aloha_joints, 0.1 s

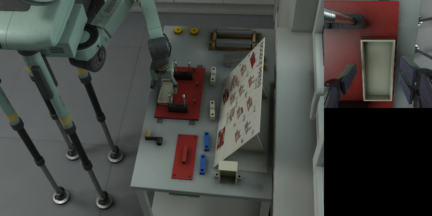R joints -73 103 81 143 75 85 20, 513 -6 57, 0 -1 -100, -100 1 0, 68. Torso joints 620. Base. Camera 840 -1179 1560, -17 57 -80, 98 15 -11
[-1.272, 1.801, 1.409, 2.498, 1.301, 1.477, 0.345, 0.57, 0.620, 0.000, 0.000, 0.000]

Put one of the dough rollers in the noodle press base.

[-1.288, 1.845, 1.266, 2.453, 1.161, 1.541, 0.371, 0.57, 0.620, 0.000, 0.000, 0.000]
